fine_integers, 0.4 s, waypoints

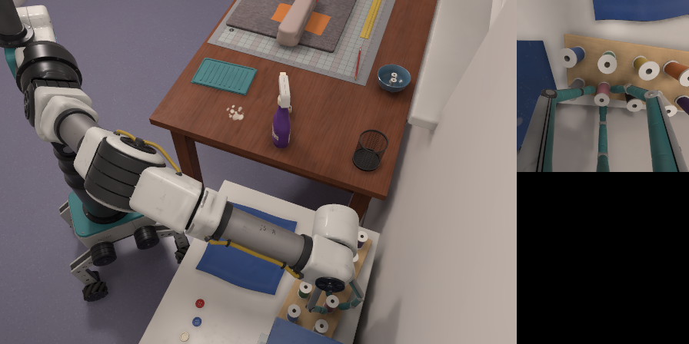R 477 -782 51, 5 -19 -98, 97 26 0, 32, tips 0 -23 198, 20 11 199, -18 10 199. Base. Camera 221 -937 971, 23 50 -84, 91 -41 1
47729,-78229,5067,18150,23634,-1876,3158,0,-2334,19845,1976,1135,19921,-1762,1039,19932,0,0,0

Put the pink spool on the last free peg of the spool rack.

47733,-78235,5871,18150,23635,-1880,3639,0,-2446,19944,2103,1231,19917,-2194,1198,19931,7,-18,0
